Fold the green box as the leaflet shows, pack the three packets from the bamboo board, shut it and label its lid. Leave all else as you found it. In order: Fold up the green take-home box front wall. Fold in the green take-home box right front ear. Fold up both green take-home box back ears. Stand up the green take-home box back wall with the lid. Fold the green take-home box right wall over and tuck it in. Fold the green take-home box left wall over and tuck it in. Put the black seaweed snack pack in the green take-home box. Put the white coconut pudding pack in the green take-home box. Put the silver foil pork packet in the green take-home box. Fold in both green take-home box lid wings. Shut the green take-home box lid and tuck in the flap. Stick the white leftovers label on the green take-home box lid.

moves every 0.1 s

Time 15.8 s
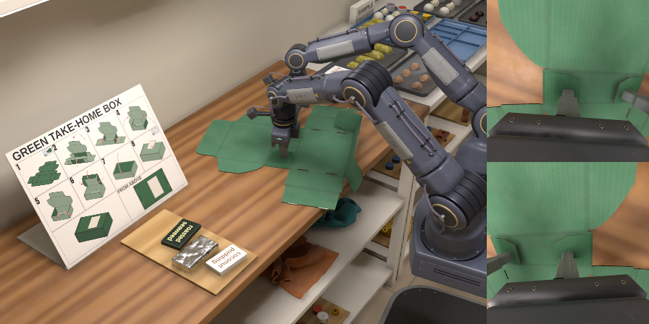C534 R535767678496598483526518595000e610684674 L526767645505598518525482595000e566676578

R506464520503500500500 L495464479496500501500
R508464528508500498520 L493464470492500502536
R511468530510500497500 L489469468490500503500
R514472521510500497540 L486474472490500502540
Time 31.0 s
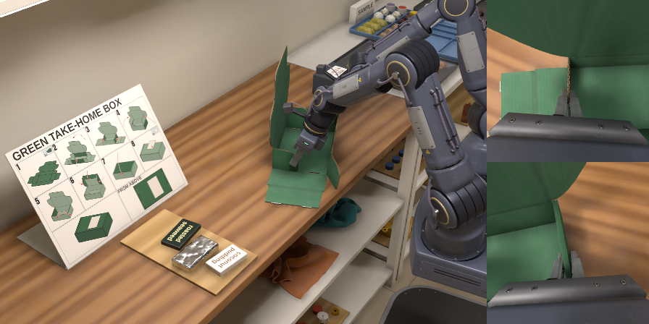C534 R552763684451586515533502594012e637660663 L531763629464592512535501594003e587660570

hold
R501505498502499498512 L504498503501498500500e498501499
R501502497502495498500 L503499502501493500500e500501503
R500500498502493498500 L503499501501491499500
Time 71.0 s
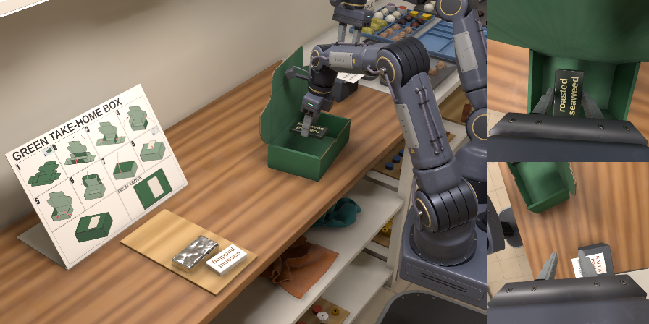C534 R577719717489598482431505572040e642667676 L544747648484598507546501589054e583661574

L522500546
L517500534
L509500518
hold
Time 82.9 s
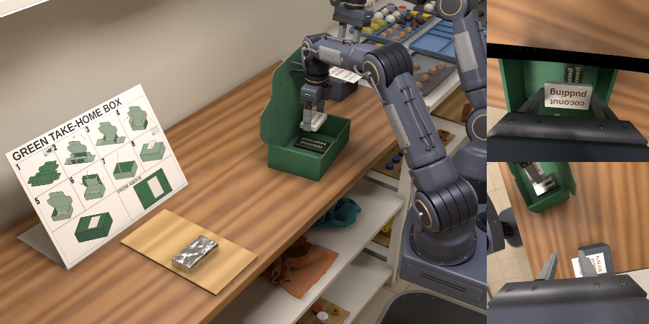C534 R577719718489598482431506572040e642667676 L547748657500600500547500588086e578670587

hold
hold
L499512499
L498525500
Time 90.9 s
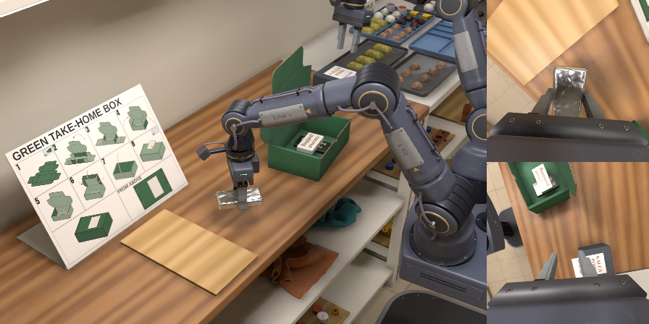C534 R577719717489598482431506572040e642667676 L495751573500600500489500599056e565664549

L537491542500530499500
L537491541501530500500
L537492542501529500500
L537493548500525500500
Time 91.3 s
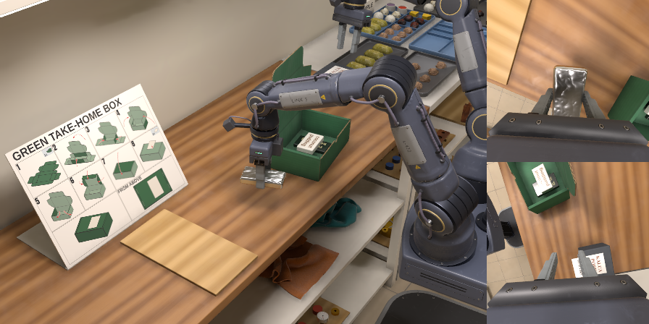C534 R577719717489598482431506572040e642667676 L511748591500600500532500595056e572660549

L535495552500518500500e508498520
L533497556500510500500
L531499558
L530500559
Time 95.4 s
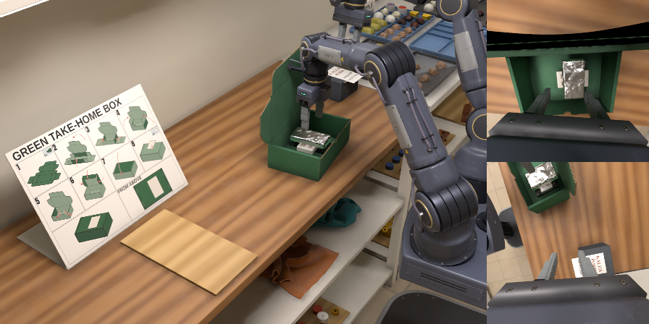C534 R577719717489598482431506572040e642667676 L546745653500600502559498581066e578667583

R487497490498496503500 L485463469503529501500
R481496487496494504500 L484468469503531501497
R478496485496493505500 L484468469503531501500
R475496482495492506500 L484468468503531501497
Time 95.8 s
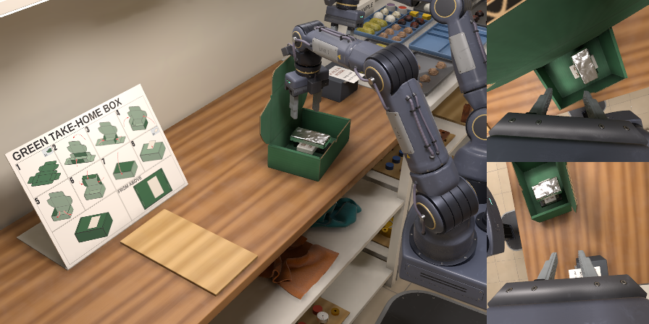C534 R570718713486596477426505567040e639669677 L539731641500600507588496548060e575662568

R472495480494492507500 L485467468503531501500
R471495480494491506500 L484468469504531501497
R472495480494491506500 L483470471504531501500
R474495481495492506500 L475475475504531502497
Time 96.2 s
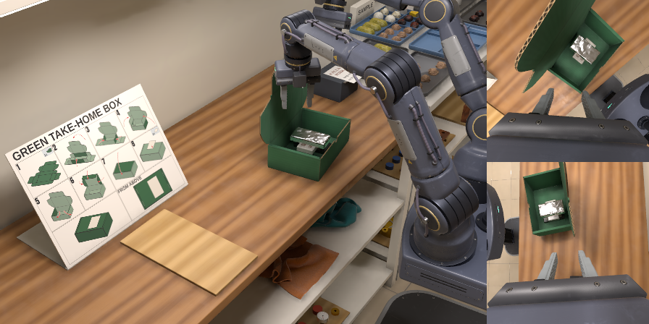C534 R557716705481592466417503555040e632673679 L531716627503599513600497500051e574660556

R477496483495493506500 L467482482503531502500
R481497486496494505500 L457493492503530501497
R484500489497495504500 L451501498503529501500
R490503493498497502500 L461508500503521501497
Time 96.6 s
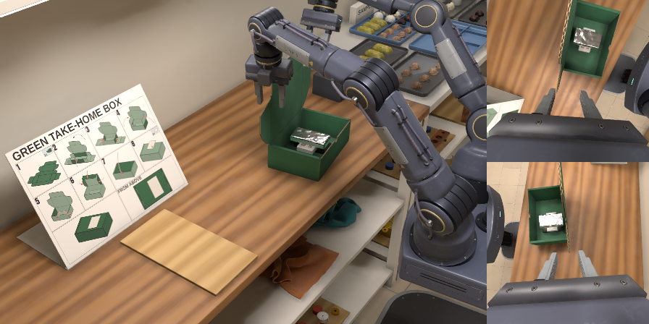C534 R549716700478589460412500548040e626677680 L513714625508599515592499460045e564666559

R496505495 L475510500502514501500
R501503498 L489507500501507501497
R502501499500500501500 L496503500
hold
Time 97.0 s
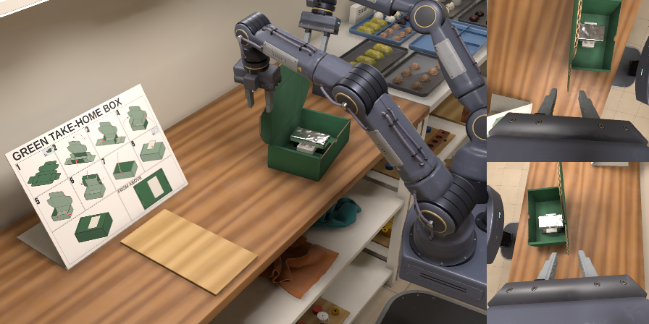C534 R548718699478588459412500548040e626678680 L508717625509598516588500452042e559671562

L501499499
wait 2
L501499499500500500497
hold
R500502498 L501503500
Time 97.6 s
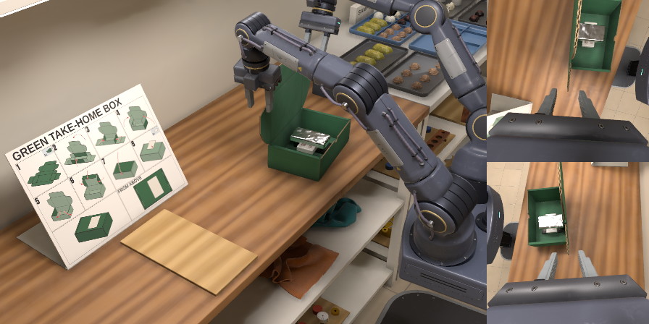C534 R548718699477588459412500548040e626678680 L508717625508598515588500452040e559671562

R499508496 L503510502
R498514493 L503515502
R497516492 L503518502
R497515492500500500490 L503517502500500500491
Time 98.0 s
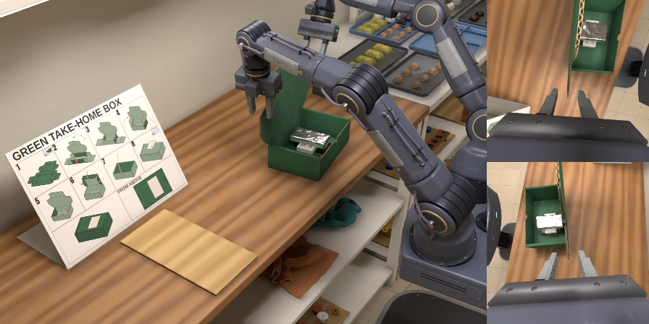C534 R547722697478588459412500548040e627677680 L509722626508598515588500452039e559670561

R497513493 L503515502
R499508495 L501509501
hold
L501500499
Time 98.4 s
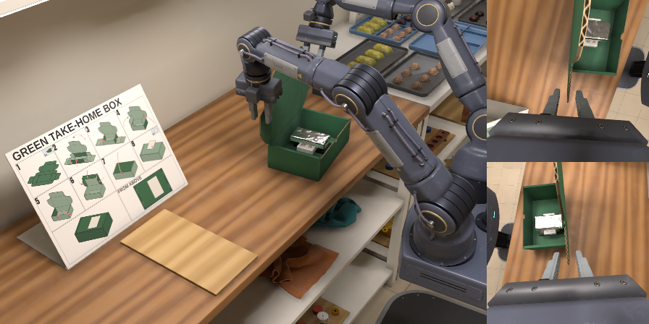C534 R546726695478588459412500548030e627677679 L509726626509598515588500452030e559671561

hold
R501499499500500500469 L501499499500500500470
hold
hold
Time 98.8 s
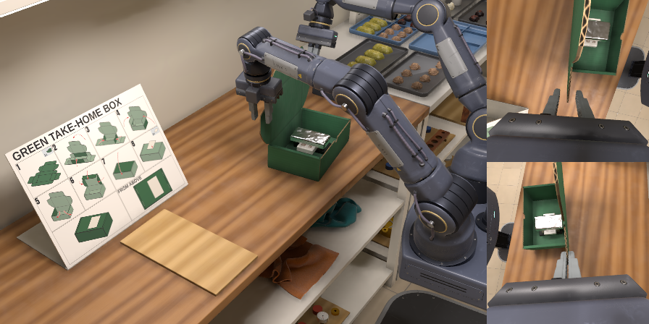C534 R546726695478588459412500548002e627677679 L509726626509598515588500452030e559671561

hold
hold
hold
hold
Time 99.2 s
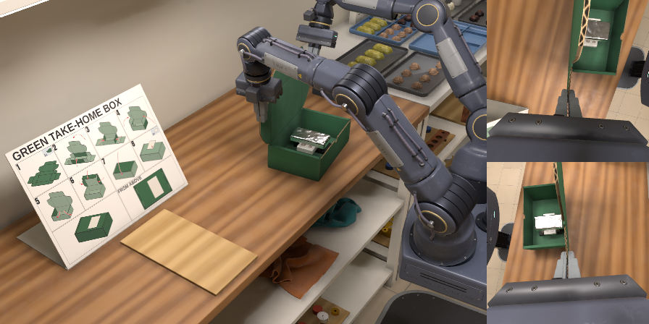C534 R546726695478588459412500548002e627677679 L509726626509598515588500452002e559671561

hold
R502500499500503500500 L502499499500497500500
R504500497500509501500 L504499498500491501500
R507500496501514501500 L507499497501486501500
R508500494501517501500 L509499496501483501500
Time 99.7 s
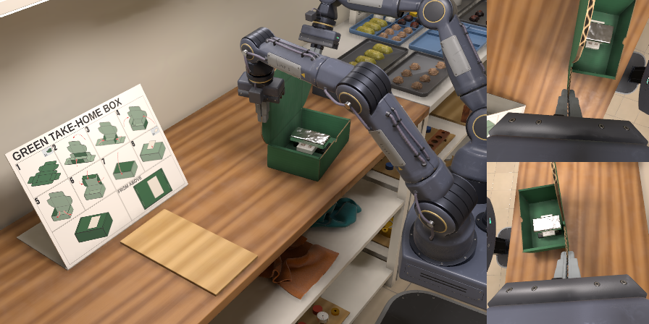C534 R547726695474588461416499555002e632673678 L510726626507598516591501459002e561669559

R508500494500519501500 L510499496501481501500
R508500493500520501500 L511499497501479501500
R508500492500520501500 L510499498501479501500
R508500492501521501500 L510500498501479500500
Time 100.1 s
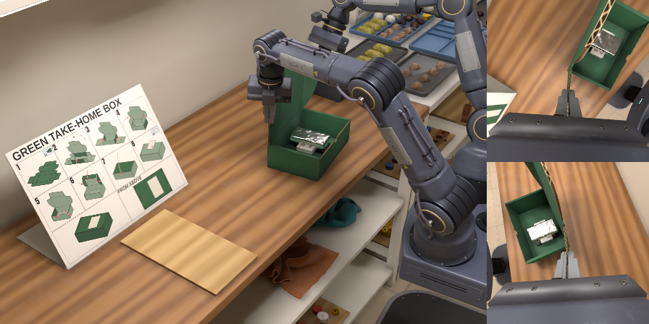C534 R550726692463588470434498575002e642665673 L514727625500598519599502486002e566664555

R507500491501520501500 L510500499501480500500
R506500491500520501500 L511500499501480501500
R506500491500520501500 L511500500501479501500
R505500491500520501500 L511500500501479501500
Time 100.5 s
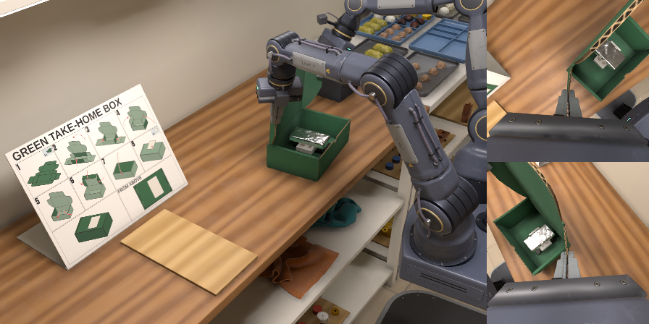C534 R552727689454587482458497591002e651660667 L518727624494598520599504514002e572661553

R505500491500520501500 L510500501502479500500
R504500490500520501500 L509500502502480500500
R503500490500521502500 L509500502502480501500
R502501490500520502500 L509500503502480501500
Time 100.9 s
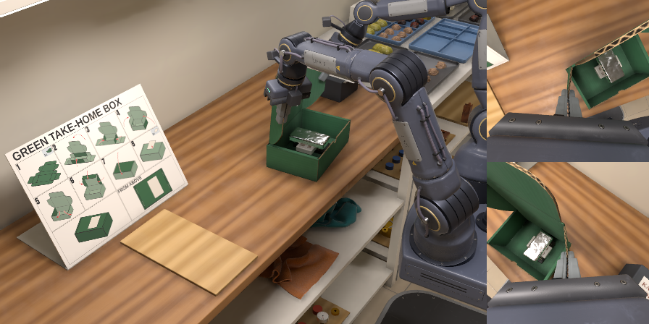C534 R554727685448585498490496599002e656657661 L522727625486597519589504545002e576659552

R502501490499520502500 L509500503502479500500
R502500490499520502500 L509500504502479500500
R501500490499520502500 L508500504502479500500
R500500491499520502500 L508500504502480500500
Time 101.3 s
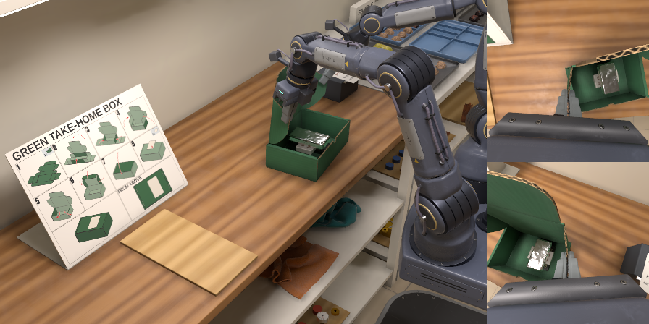C534 R554727681447584512518497598002e659655657 L525728627480597517572503569002e580657553

R500501491499521502500 L507500505503480500500
R500501491499520503500 L507500505503480501500
R501502491500518504500 L507501504504482502500
R503503492501516507500 L509502502505485505500
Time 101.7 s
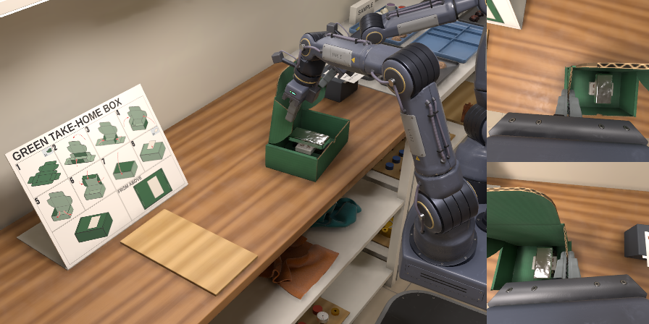C534 R554728678449582524542499591002e657654652 L528728629476596515553501585002e583656555

R507506493504511510500 L511505498507489509500
R512509494507506514500 L512508495508494513500
R513511495508503515500e513497487 L512510493508498515500
R511510495506501513500e506497484 L510509493507499513500
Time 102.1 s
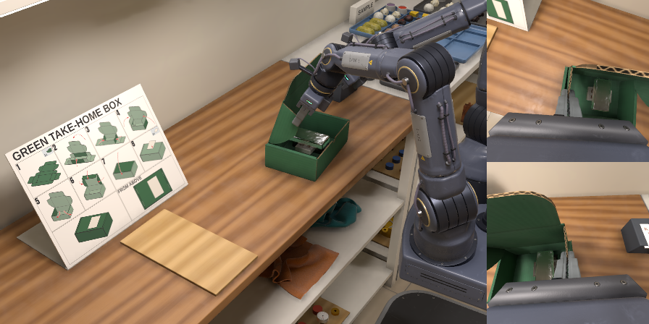C534 R557731675440571536552501585002e662653648 L532731629460589521543498590002e589654549

R509510497506501511500 L508509494506499511500
R509510497505501509500 L507508495505499510500
R509511497505502509500 L507508495505499510500
R509511498505502510500 L506508495506499511500e513497500
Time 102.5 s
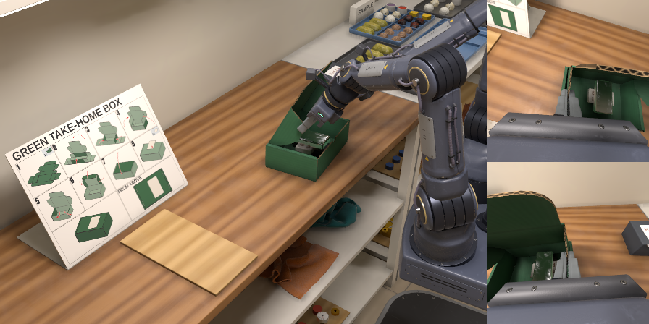C534 R560734673429557541551502586002e662652644 L535735627447580528543497590002e593653546

R507510498505501510500 L506508496506499510500e513498502
R504506499502501506500 L504505497503499506500e508499502
Le503500501
hold
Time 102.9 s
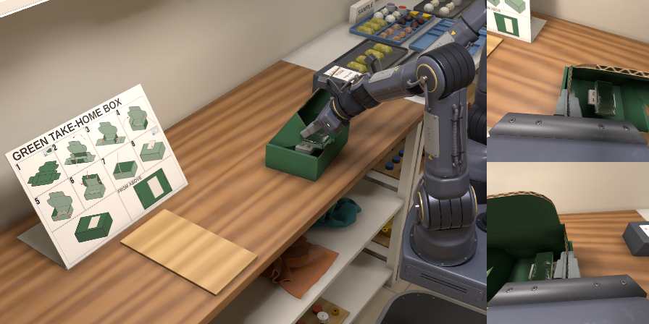C534 R562737672423547544551503586002e659652645 L537738626439572532543497590002e597652546

hold
L501499499500500500520
hold
hold
hold
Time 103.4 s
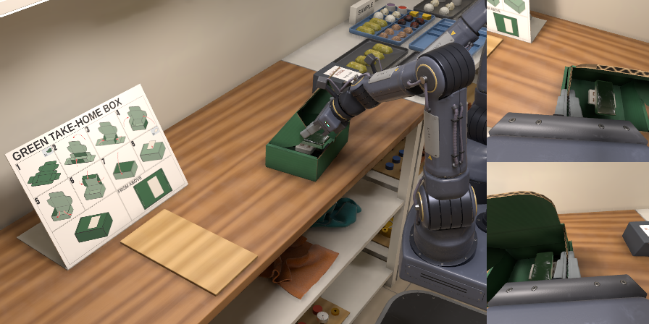C534 R562737672423547544552503586002e659652645 L537738626439572532544497590010e597652546

L501499500
hold
L503496499
L511486494500501500500
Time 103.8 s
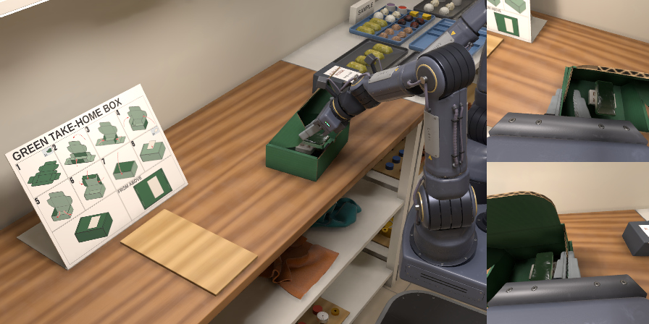C534 R562737672424547544552503586002e659652645 L537737626439572532543497590022e597652546

L517474491498504500508
L513466491494512498500
L503463493489520496515
L495463494487525495500
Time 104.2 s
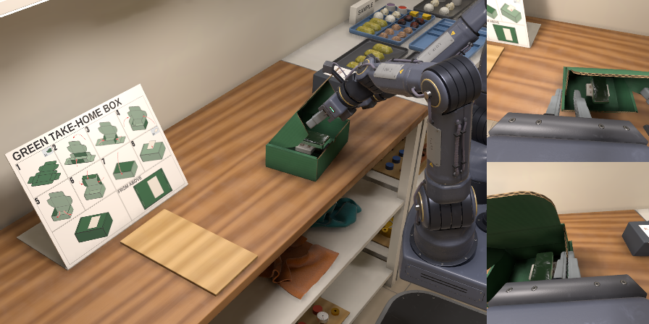C534 R562737672424547545552503586002e659652645 L542727623444575535553501585023e596653532

L493464496486527494514
L493464497485529494500
L493463497485531494506
L494466498485531495500
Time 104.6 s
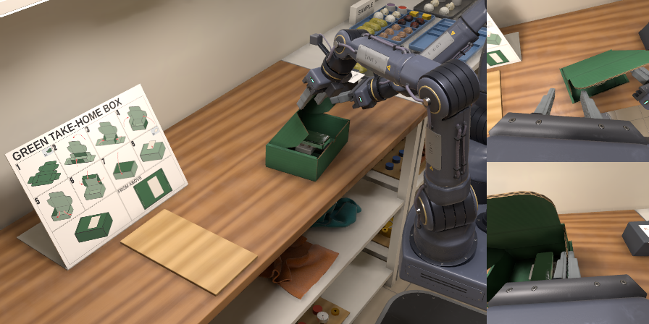C534 R562737672424547545552503585002e659652645 L538710621467587536584510553050e594654531

L494468500485530495500
L497478510485530495500
L501489522485530494500
L504499532485530494500
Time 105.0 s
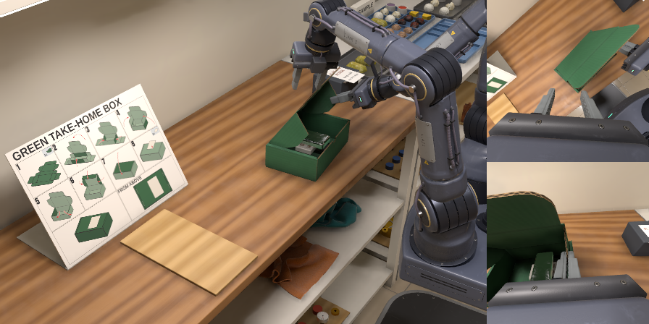C534 R562737672424547545552503585002e659652645 L536701625488596526599510510050e588654546

L506503538485530495503
L506506539485529495500
L505506539485529495500
L504516533488525495500
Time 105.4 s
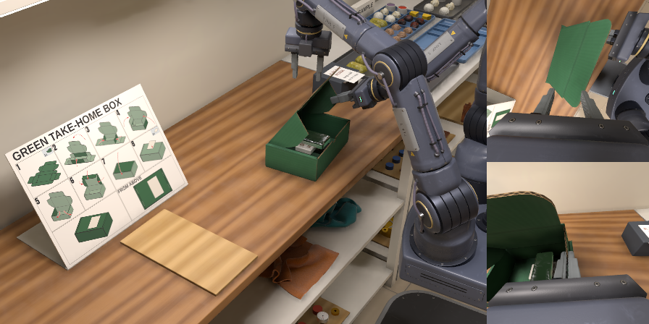C534 R562737672424547545552503585002e659652645 L539703641503600506594499467053e579663574

L503527523492517497500
L507527509495509499500
L512519498
L515514492
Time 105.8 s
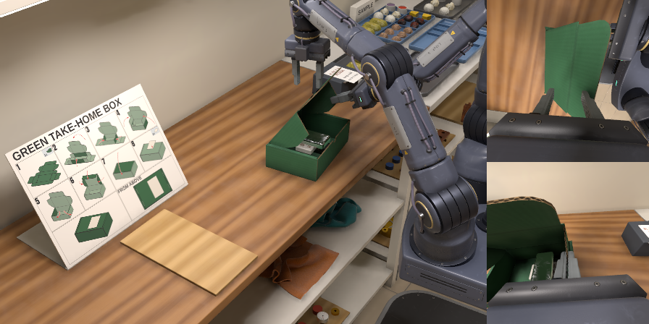C534 R562737672424546545552503585002e659652645 L541712646506600496588493452053e577667582

R501500499 L515516491
L512520493
L509522495
L504521497501500501500
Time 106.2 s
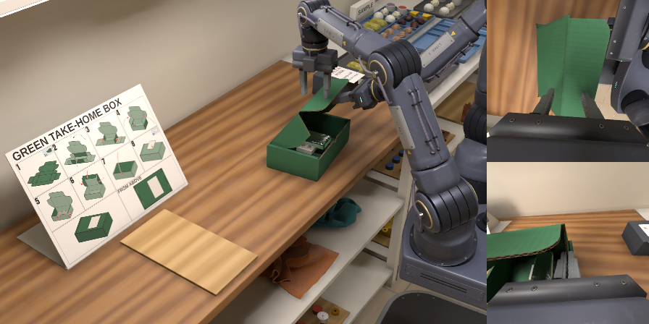C534 R562738672424546545552503585002e659652645 L546720644506600497588493453053e579664577

L501519498502500503500
L498515500502500504500
R500499500500500500518 L497511500502500504500
L499504499500500501500
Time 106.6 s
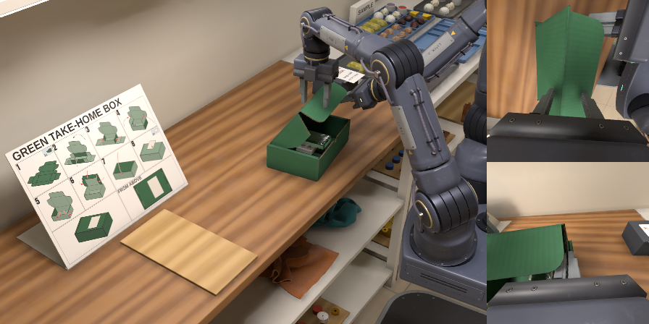C534 R562738672423547544552503586002e659652645 L546725644502600499588498452053e580663575

L503495497498500497500
L504490497498500496500
L503487497
R504498496 L502490498
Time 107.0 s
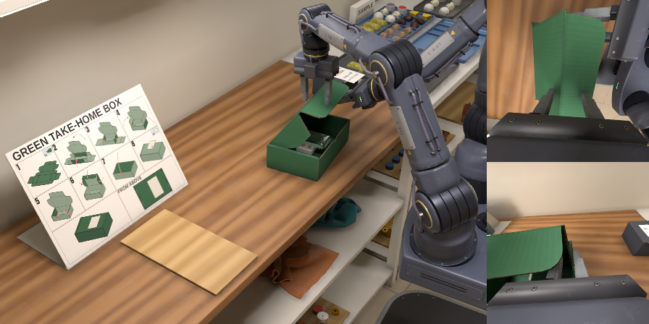C534 R562737672423547545552503585020e659652645 L547722643506600497587493452053e580663576

R510494494 L502495499500499500500
R517490490 L502499499
R521486487 L502500499
R517490490
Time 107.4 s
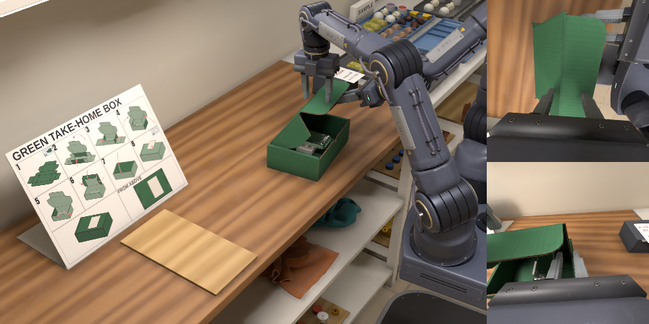C534 R567734669423546545552503585020e669653649 L547721643506600497588493453053e580663575

R508495495 L501500499
hold
R500499499
hold
hold
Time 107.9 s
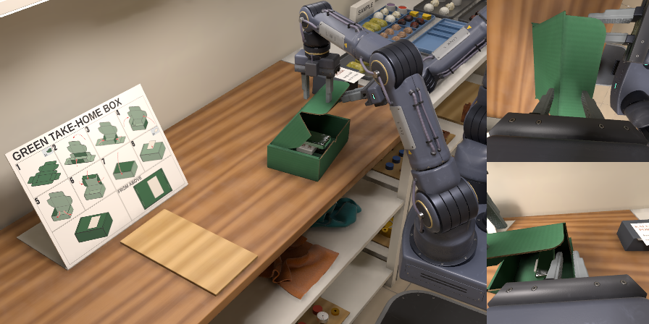C534 R569733668424547545552503585020e672654651 L547721643507600497588493453053e580663575

R509499507497501492500 L501501498
R517498514495501485500
R519498517493500482491 L502501498
R512501519493500480500 L502502499
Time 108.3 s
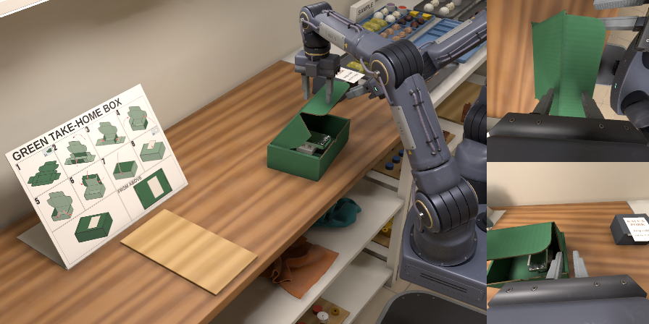C534 R575732672433561542553500585020e681657657 L547721643506600497588493453053e580663575

R503503520492500478500 L502502498
R496504522492500477500 L502502498
R490505522490498478500 L502502498
R485507522488498480489e446492485
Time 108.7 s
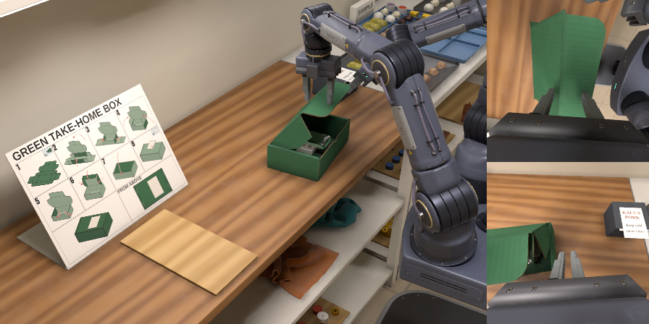C534 R574734682455583533552494585011e671654651 L548722642506600497588493453053e580662574

R478510518484495485500 L502502498
R467514514477492493500 L502502498
R458515509471490502500 L503503498
R455514506469490507500 L502503498
